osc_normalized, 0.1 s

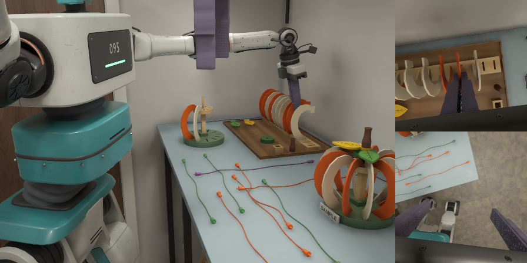R 397 -191 404, 0 0 -100, 0 -100 0, 128. L 568 604 133, 19 9 -98, 42 -91 0, 3. Base. Camera 487 -731 459, -20 93 -30, 98 21 -2

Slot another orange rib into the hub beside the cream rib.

[0.000, 0.000, 0.000, 0.000, 0.000, 0.000, -1.00, -0.010, -0.008, 0.048, -0.006, -0.004, 0.036, 0.99, 0.000, 0.000, 0.000]
